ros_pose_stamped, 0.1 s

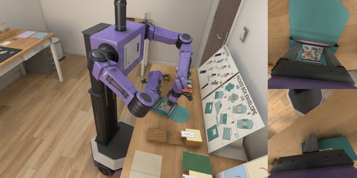R 278 3 25, -1 0 -100, 11 99 0, 0. L 398 25 24, -16 2 -99, -11 -99 0, 84. Base. Camera 541 -828 813, -34 71 -62, 89 45 3
right_pose: {position: {x: 0.2783, y: 0.0030, z: 0.0252}, orientation: {x: -0.055, y: -0.999, z: 0.000, w: 0.004}}
right_gripper: {position: 0.0000}
left_pose: {position: {x: 0.3982, y: 0.0252, z: 0.0242}, orientation: {x: -0.995, y: 0.057, z: 0.079, w: 0.006}}
left_gripper: {position: 0.0837}
base: {forward: 0.0000, left: 0.0000, turn_left: 0.000}

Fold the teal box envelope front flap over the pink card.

right_pose: {position: {x: 0.2902, y: 0.0032, z: 0.0290}, orientation: {x: -0.056, y: -0.998, z: 0.000, w: 0.000}}
right_gripper: {position: 0.0041}
left_pose: {position: {x: 0.3957, y: 0.0268, z: 0.0189}, orientation: {x: -0.995, y: 0.058, z: 0.087, w: 0.004}}
left_gripper: {position: 0.0839}
